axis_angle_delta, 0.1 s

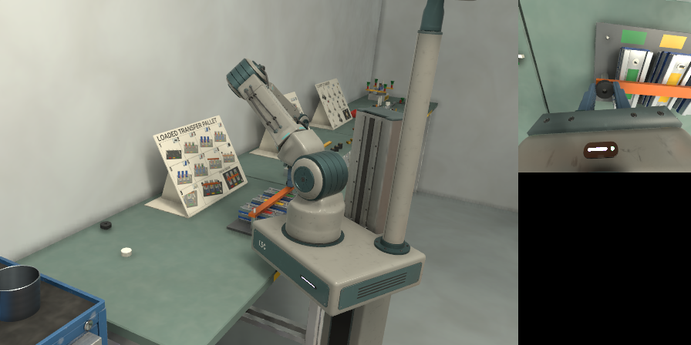R -195 -441 92, 0 1 -100, 75 66 0, 31. Base. Camera 806 856 691, -52 -79 -33, -85 53 7

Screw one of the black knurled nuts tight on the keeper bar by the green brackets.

position: 0.3 -0.2 0.2; rotation: 0.00 0.02 -1.00 29.5; gripper: 2.1
base: 0.0 0.0 0.0
